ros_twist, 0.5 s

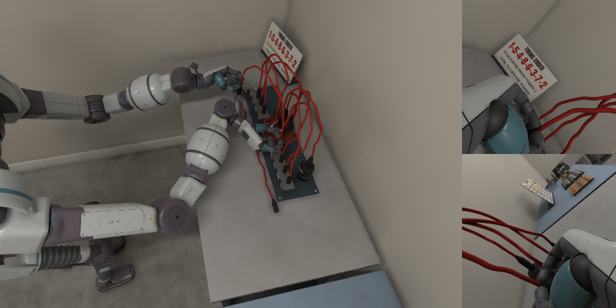R 953 -186 929, 89 -38 -24, -42 -90 -12, 0, tips 23 44 133, 27 70 136, 9 56 78. L 939 114 958, 59 -77 -24, -77 -63 12, 0, tips 23 -46 133, 27 -71 136, 9 -56 78. Base. Camera 491 -655 1835, 24 47 -85, 89 -46 0

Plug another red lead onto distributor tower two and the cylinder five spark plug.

right_twist: {linear: {x: 0.009, y: -0.008, z: -0.024}, angular: {x: 0.09, y: 0.14, z: 0.00}}
right_gripper: {position: 0.001}
right_thumb: {thumb_x: 0.000, thumb_y: 0.000, thumb_z: 0.000}
right_index: {index_x: 0.000, index_y: 0.000, index_z: 0.000}
right_middle: {middle_x: 0.000, middle_y: 0.000, middle_z: 0.000}
left_twist: {linear: {x: 0.000, y: 0.000, z: 0.000}, angular: {x: 0.00, y: 0.00, z: 0.00}}
left_gripper: {position: 0.000}
left_thumb: {thumb_x: 0.000, thumb_y: 0.000, thumb_z: 0.000}
left_index: {index_x: 0.000, index_y: 0.000, index_z: 0.000}
left_middle: {middle_x: 0.000, middle_y: 0.000, middle_z: 0.000}
cmd_vel: {linear: {x: 0.000, y: 0.000}, angular: {z: 0.000}}
